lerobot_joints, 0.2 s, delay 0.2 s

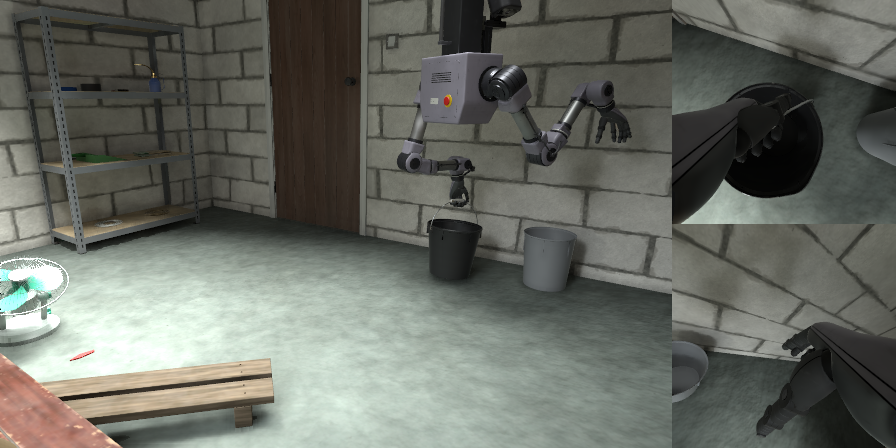R joints 35 -3 110 -3 -109 -1, 567 -256 745, 0 0 -100, 100 0 0, 96, tips 15 -12 123, 26 105 124, 5 106 125, -16 106 122, -40 102 103. L joints -21 4 111 7 -80 88, 306 256 390, 10 -65 -75, -15 -76 63, 0, tips 61 -97 79, 23 -60 91, 5 -61 95, -12 -57 91, -30 -54 80. Torso joints 223. Base. Camera -1227 -1537 916, 39 88 -26, 91 -41 -1
{"right_j1.pos": 35.5, "right_j2.pos": -3.0, "right_j3.pos": 110.1, "right_j4.pos": -3.2, "right_j5.pos": -108.5, "right_j6.pos": -1.1, "right_grip.pos": 100, "right_thumb_x.pos": 15.0, "right_thumb_y.pos": -12.0, "right_thumb_z.pos": 123.1, "right_index_x.pos": 25.9, "right_index_y.pos": 105.4, "right_index_z.pos": 124.4, "right_middle_x.pos": 5.0, "right_middle_y.pos": 106.3, "right_middle_z.pos": 125.3, "right_ring_x.pos": -16.1, "right_ring_y.pos": 106.2, "right_ring_z.pos": 121.7, "right_little_x.pos": -39.7, "right_little_y.pos": 102.0, "right_little_z.pos": 103.2, "left_j1.pos": -21.0, "left_j2.pos": 4.3, "left_j3.pos": 111.1, "left_j4.pos": 7.4, "left_j5.pos": -80.1, "left_j6.pos": 88.1, "left_grip.pos": 0, "left_thumb_x.pos": 61.0, "left_thumb_y.pos": -96.9, "left_thumb_z.pos": 79.3, "left_index_x.pos": 22.6, "left_index_y.pos": -60.3, "left_index_z.pos": 91.0, "left_middle_x.pos": 5.0, "left_middle_y.pos": -61.3, "left_middle_z.pos": 95.3, "left_ring_x.pos": -12.3, "left_ring_y.pos": -57.3, "left_ring_z.pos": 90.6, "left_little_x.pos": -30.1, "left_little_y.pos": -54.0, "left_little_z.pos": 79.7, "t1.pos": 223.0, "forward.pos": 0.0, "left.pos": 0.0, "turn_left.pos": 0.0}

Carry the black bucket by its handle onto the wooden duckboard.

{"right_j1.pos": 35.4, "right_j2.pos": -3.1, "right_j3.pos": 110.1, "right_j4.pos": -3.2, "right_j5.pos": -108.5, "right_j6.pos": -1.1, "right_grip.pos": 100, "right_thumb_x.pos": 15.0, "right_thumb_y.pos": -12.0, "right_thumb_z.pos": 123.1, "right_index_x.pos": 25.9, "right_index_y.pos": 105.4, "right_index_z.pos": 124.4, "right_middle_x.pos": 5.0, "right_middle_y.pos": 106.3, "right_middle_z.pos": 125.3, "right_ring_x.pos": -16.1, "right_ring_y.pos": 106.2, "right_ring_z.pos": 121.8, "right_little_x.pos": -39.7, "right_little_y.pos": 102.0, "right_little_z.pos": 103.2, "left_j1.pos": -21.2, "left_j2.pos": 5.8, "left_j3.pos": 122.6, "left_j4.pos": 8.5, "left_j5.pos": -91.4, "left_j6.pos": 90.3, "left_grip.pos": 0, "left_thumb_x.pos": 55.5, "left_thumb_y.pos": -99.4, "left_thumb_z.pos": 78.0, "left_index_x.pos": 22.7, "left_index_y.pos": -58.5, "left_index_z.pos": 88.7, "left_middle_x.pos": 5.0, "left_middle_y.pos": -58.2, "left_middle_z.pos": 92.2, "left_ring_x.pos": -12.3, "left_ring_y.pos": -55.1, "left_ring_z.pos": 87.4, "left_little_x.pos": -30.2, "left_little_y.pos": -53.3, "left_little_z.pos": 78.6, "t1.pos": 223.2, "forward.pos": 0.0, "left.pos": -0.1, "turn_left.pos": 0.0}
